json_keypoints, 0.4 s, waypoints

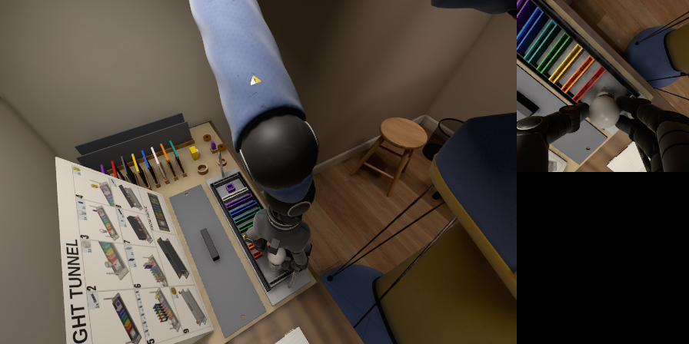R 477 -101 103, 1 0 -100, -87 49 -1, 35, tips 0 -29 176, 15 27 178, -15 28 178. Base. Camera 549 94 663, -9 -62 -78, -99 13 1
{"arm": {"points": [475.9, -101.4, 222.5, 500.6, -114.7, 102.7, 452.9, -88.2, 102.4], "thumb": [0.0, -29.4, 176.0], "index": [15.2, 27.4, 177.6], "middle": [-15.2, 27.9, 177.9]}, "base": [0.0, 0.0, 0.000]}

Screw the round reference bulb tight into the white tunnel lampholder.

{"arm": {"points": [476.3, -101.5, 222.4, 503.4, -116.0, 102.6, 450.5, -86.3, 102.3], "thumb": [0.0, -33.2, 176.0], "index": [15.2, 31.1, 177.6], "middle": [-15.2, 31.7, 177.9]}}
